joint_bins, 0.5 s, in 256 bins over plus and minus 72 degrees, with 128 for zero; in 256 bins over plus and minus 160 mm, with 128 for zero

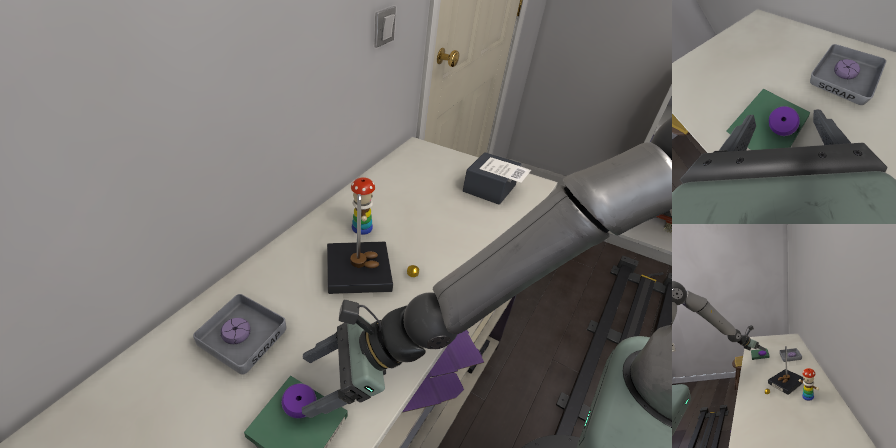R joints -44 27 -3 115 -5 -14 6, 518 414 78, 60 51 -62, 65 -76 0, 84. Torso joints 400. Camera 243 680 701, 49 -60 -63, -79 -62 -2

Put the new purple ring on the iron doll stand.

127 129 127 128 129 127 128 194 128
